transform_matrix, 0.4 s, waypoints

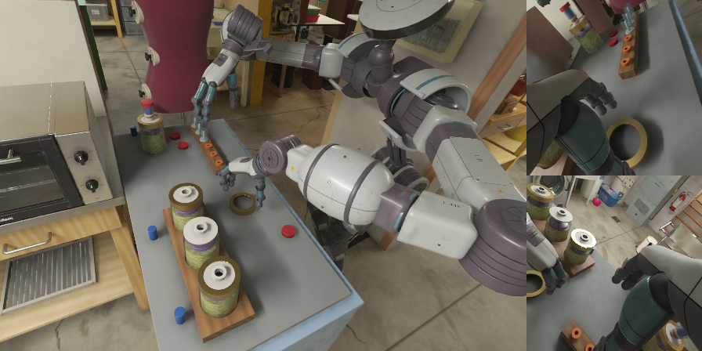R 659 -17 257, 0 0 -100, 83 55 0, 103, tips 21 -4 153, 33 120 155, 9 119 155. L 611 175 69, 0 0 -100, -62 78 0, 101, tips 21 3 153, 34 -119 155, 8 -119 155. Camera 783 772 673, -27 -71 -64, -96 27 11
right matrix: -0.553 0.833 0.001 0.659 0.833 0.553 -0.001 -0.017 -0.001 0.000 -1.000 0.257; gripper: 0.103; thumb: 0.021 -0.004 0.153; index: 0.033 0.120 0.155; middle: 0.009 0.119 0.155
left matrix: -0.784 -0.620 0.003 0.611 -0.620 0.784 0.004 0.175 -0.005 0.002 -1.000 0.069; gripper: 0.101; thumb: 0.021 0.003 0.153; index: 0.034 -0.119 0.155; middle: 0.008 -0.119 0.155

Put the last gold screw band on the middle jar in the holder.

right matrix: -0.553 0.833 0.004 0.660 0.833 0.553 0.000 -0.017 -0.002 0.003 -1.000 0.259; thumb: 0.022 -0.005 0.153; index: 0.033 0.121 0.155; middle: 0.009 0.120 0.155
left matrix: -0.785 -0.620 -0.002 0.611 -0.620 0.785 -0.001 0.176 0.003 0.000 -1.000 0.039; gripper: 0.096; thumb: 0.021 -0.002 0.153; index: 0.034 -0.116 0.155; middle: 0.009 -0.115 0.155
